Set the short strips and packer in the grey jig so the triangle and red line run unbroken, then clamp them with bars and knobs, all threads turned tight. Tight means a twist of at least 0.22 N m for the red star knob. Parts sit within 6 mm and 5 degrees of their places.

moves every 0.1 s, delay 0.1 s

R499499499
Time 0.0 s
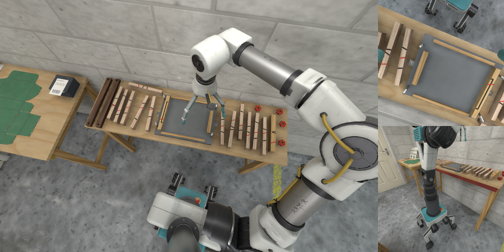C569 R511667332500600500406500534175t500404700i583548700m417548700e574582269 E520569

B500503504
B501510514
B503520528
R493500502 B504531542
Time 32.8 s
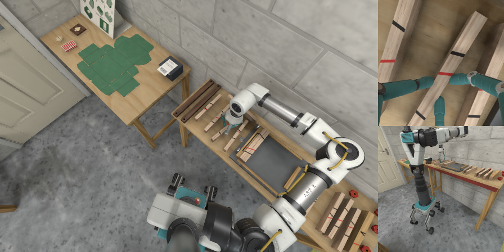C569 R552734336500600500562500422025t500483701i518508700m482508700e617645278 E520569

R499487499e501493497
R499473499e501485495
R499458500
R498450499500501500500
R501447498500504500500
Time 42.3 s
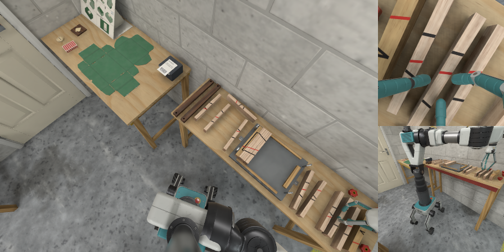C569 R675730228500600500429500570035t500476700i521512700m479512699e618663158 E520569

R494508498
R495511498
R497511498e499505499
R498508499
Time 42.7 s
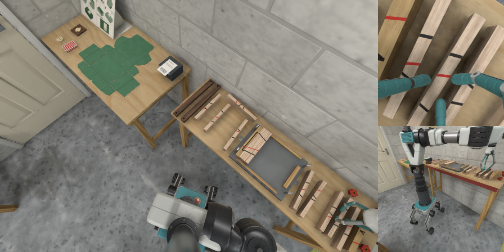C569 R674733227500600500429500570035t500476700i521512700m479512699e617663157 E520569

hold
hold
hold
R499498500t500512500i496498500m504498500
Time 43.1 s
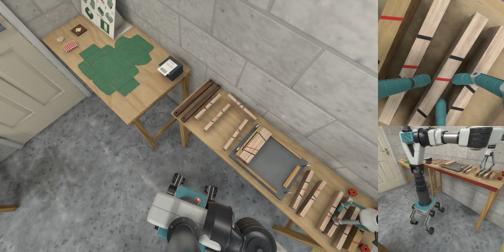C569 R674736227500600500429500570035t500476700i521512700m479512699e617665157 E520569

Rt500519497
Rt500519496
Rt500522493i497496499m503496499
Rt500524491i496491498m504492498
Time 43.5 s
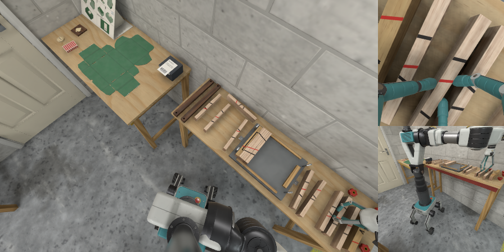C569 R674736227500600500429500570027t500488699i519515700m481515700e617665157 E520569

Rt500525490i494486497m505486498
Rt500526488i493479495m506479496
Ri492473494m507474495
Ri489472492m510472493
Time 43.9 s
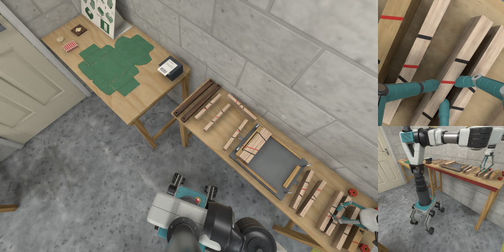C569 R674736227500600500429500570026t500491698i519516700m482516701e617665157 E520569

hold
hold
R498485500
R498470500
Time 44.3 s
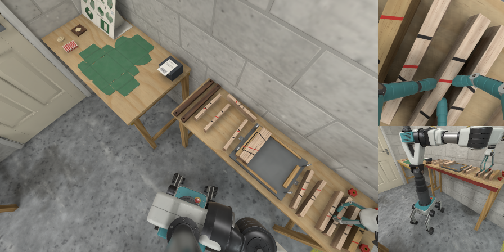C569 R673735227500600500429500570025t500487699i518512700m482512700e617664157 E520569

R499455500
R498447501
R493445505500501501500
R486448512501501502500e506479507
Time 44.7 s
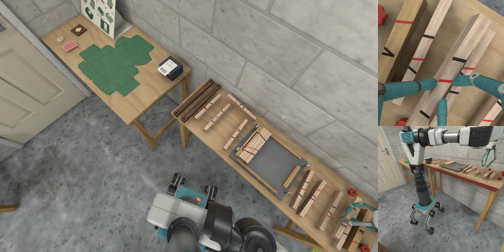C569 R673721228500600500429500570025t500487699i518512700m482512700e618662158 E520569

R473463524502500503500e506473508
R462479536502499504500
R454491544503499505500
R452496546503500506500
